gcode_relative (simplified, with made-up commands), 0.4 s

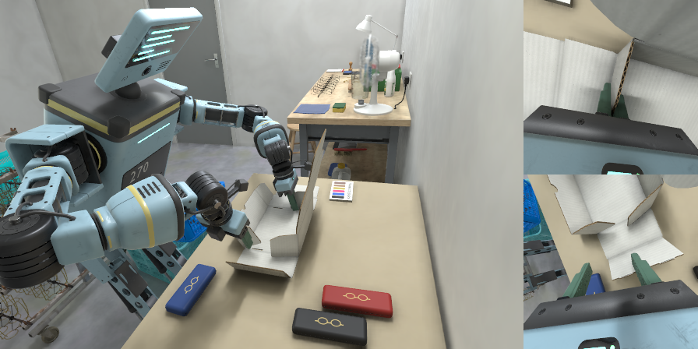R 465 -192 942, 3 44 -90, 97 -21 -7, 71. L 552 141 837, 26 0 -97, -1 -100 0, 3. Base. Camera 756 -800 1452, -28 85 -45, 96 28 -8

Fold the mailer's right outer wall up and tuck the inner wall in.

T1 G91 G1 X7.7 Y-6.7 Z1.0 A0.3 B5.6 C-14.7 S66.0
T2 G91 G1 X0.0 Y0.0 Z0.0 A0.0 B0.0 C0.0 S0.1
